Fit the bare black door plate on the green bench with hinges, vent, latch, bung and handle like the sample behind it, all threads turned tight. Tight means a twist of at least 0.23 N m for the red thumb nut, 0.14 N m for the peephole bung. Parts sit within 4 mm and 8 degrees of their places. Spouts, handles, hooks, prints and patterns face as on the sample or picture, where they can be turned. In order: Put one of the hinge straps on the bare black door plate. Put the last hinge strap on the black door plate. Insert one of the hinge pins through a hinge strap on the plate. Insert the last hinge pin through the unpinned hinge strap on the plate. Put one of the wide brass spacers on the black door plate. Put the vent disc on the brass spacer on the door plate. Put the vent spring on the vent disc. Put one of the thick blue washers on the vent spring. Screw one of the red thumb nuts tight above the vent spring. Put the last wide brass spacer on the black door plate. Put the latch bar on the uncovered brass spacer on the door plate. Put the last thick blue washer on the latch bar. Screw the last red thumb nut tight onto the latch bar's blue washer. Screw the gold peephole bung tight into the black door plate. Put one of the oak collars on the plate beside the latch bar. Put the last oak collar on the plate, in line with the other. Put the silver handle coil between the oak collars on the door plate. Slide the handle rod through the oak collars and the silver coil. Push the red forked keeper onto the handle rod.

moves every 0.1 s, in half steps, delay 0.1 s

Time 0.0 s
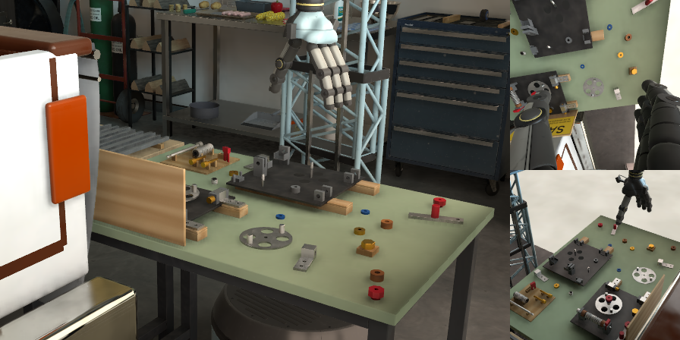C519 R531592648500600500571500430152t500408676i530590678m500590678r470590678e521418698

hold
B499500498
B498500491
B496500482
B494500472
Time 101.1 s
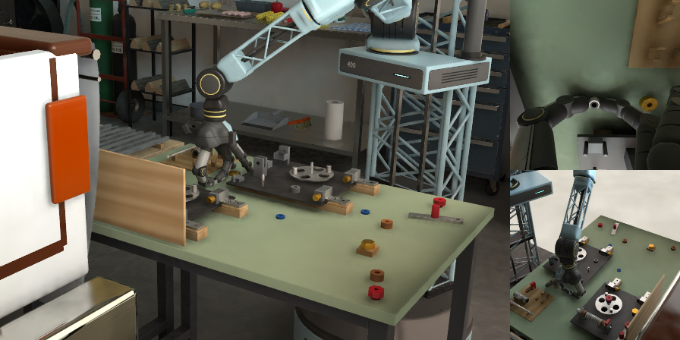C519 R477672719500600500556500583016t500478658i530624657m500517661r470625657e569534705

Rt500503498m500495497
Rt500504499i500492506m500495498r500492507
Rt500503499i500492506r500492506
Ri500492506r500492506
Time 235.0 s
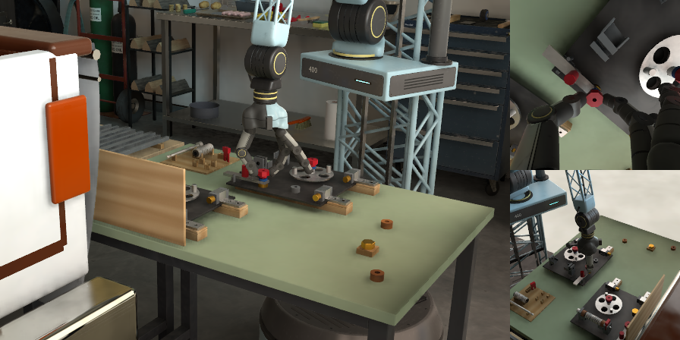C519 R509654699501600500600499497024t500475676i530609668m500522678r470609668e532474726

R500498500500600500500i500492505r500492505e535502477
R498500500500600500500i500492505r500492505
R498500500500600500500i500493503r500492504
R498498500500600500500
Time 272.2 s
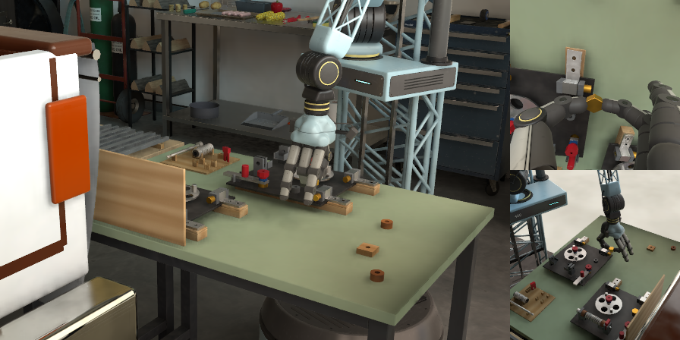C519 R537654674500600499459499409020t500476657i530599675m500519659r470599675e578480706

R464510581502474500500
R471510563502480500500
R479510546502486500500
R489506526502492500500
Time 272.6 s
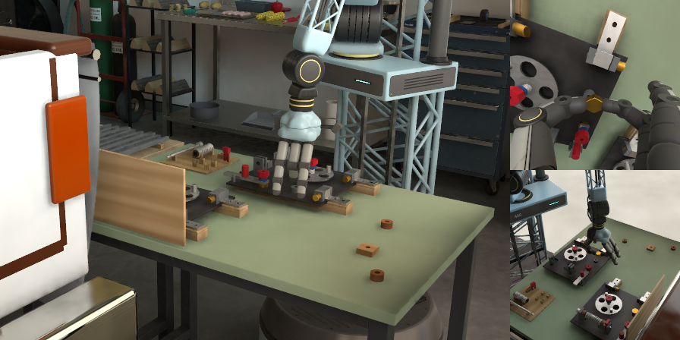C519 R530657689500600500475500403020t500476657i530599675m500519659r470599675e563477710

R496502510
R500500504500500500500
hold
R498500500
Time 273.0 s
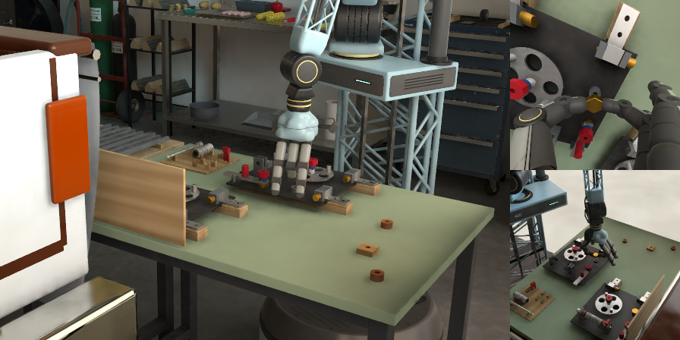C519 R530657690500600500475500403020t500476657i530599675m500519659r470599675e562477710

hold
hold
hold
R500502500500500498500
R500508500
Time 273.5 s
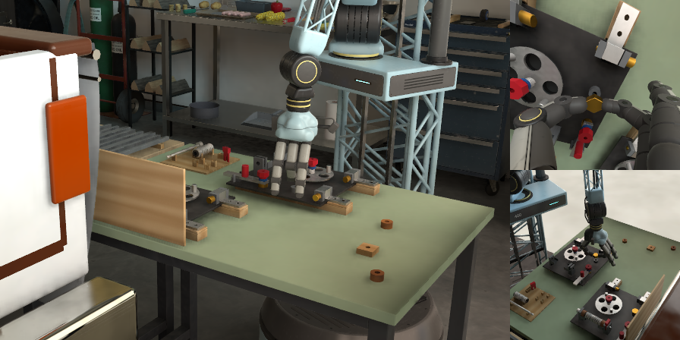C519 R530657690500600500475500403020t500476657i530599675m500519659r470599675e561478710

R500512500498500498500
R500512498
R500512500
R502510500
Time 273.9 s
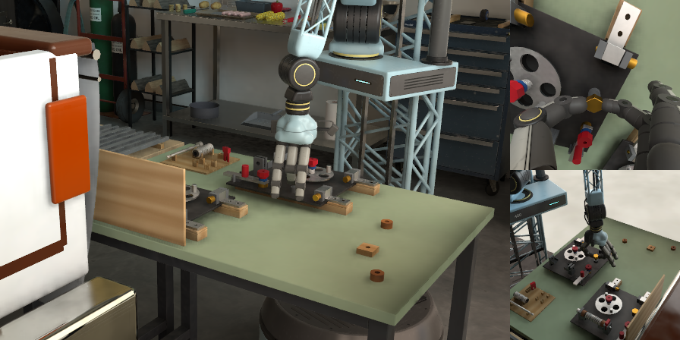C519 R529659690501600499475500403020t500476657i530599675m500519659r470599675e557479709

R500510500
R498508500
R500508500
R500506500
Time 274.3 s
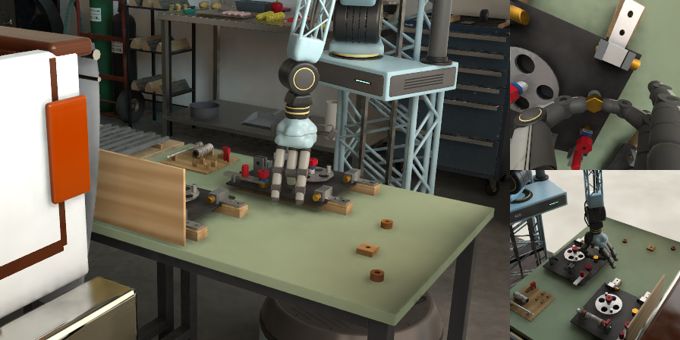C519 R530662690501600499475500403020t500476657i530599675m500519659r470599675e555480708

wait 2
Rt500505498m500490496
Rt500502500m500496499
Rt500499500m500500501
Rm500501500
Rt500499500
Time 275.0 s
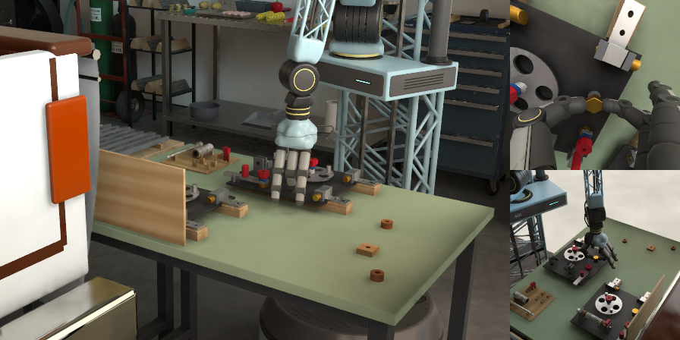C519 R530662690501600499475500403024t500474657i530599675m500521659r470599675e555481708

Rt500499500m500501500
Rt500497500m500503500
Rt500494501i500508495m500508500r500508495
Rt500493502i500514491m500508501r500514491
Rt500496501i500515490m500505501r500515491
Rt500500501i500515489r500515489
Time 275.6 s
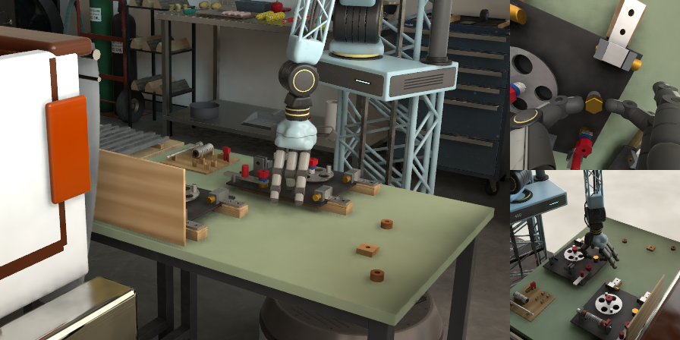C519 R530662690501600499475500403037t500468658i530611668m500528660r470611668e554481708

Rt500501500i500513490r500513490
R500498500
R500488500t500501500i500506495r500505495
R500474500r500502498
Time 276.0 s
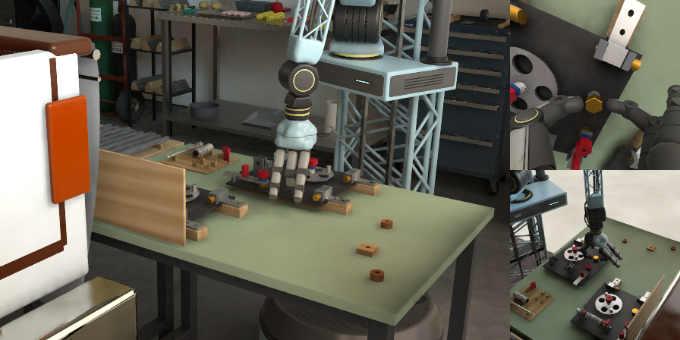C519 R530661690501600499475500403036t500469658i530623658m500529660r470624658e555480709

R500458500
R500446500r500505496
R502446502e551468529
R500454502r500503497e543476525
